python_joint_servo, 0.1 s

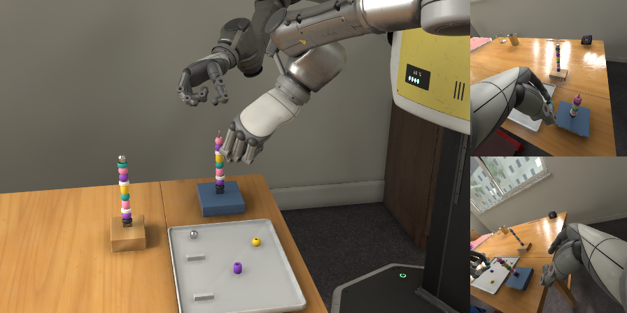R joints -32 89 -1 135 -9 -13 151, 471 -322 140, 33 78 -53, 92 -39 0, 15, tips 16 29 122, 18 73 123, 7 47 80, -11 44 71. L joints 106 35 -94 111 -119 64 -45, 547 -82 127, 5 -43 -90, -96 -27 8, 3, tips 18 -37 122, 19 -64 124, 7 -48 73, -11 -44 64. Torso joints 530. Base. Camera 1131 807 617, -50 -76 -42, -84 55 0
right.servo_j([-0.558, 1.554, -0.015, 2.365, -0.151, -0.234, 2.644])
right.gripper.move(0.015)
right.move_thumb(0.016, 0.029, 0.122)
right.move_index(0.018, 0.073, 0.123)
right.move_middle(0.007, 0.047, 0.080)
right.move_ring(-0.011, 0.044, 0.071)
left.servo_j([1.858, 0.617, -1.644, 1.931, -2.079, 1.117, -0.788])
left.gripper.move(0.003)
left.move_thumb(0.018, -0.037, 0.122)
left.move_index(0.019, -0.064, 0.124)
left.move_middle(0.007, -0.048, 0.073)
left.move_ring(-0.011, -0.044, 0.064)
torso.move(0.530)
base.move(0.000, 0.000, 0.000)

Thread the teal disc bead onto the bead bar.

right.servo_j([-0.563, 1.558, -0.008, 2.367, -0.149, -0.235, 2.646])
right.move_thumb(0.016, 0.028, 0.122)
right.move_ring(-0.011, 0.043, 0.071)
left.servo_j([1.914, 0.601, -1.618, 1.894, -2.019, 1.073, -0.884])
left.gripper.move(0.000)
left.move_thumb(0.017, -0.040, 0.121)
left.move_index(0.019, -0.062, 0.123)
torso.move(0.528)
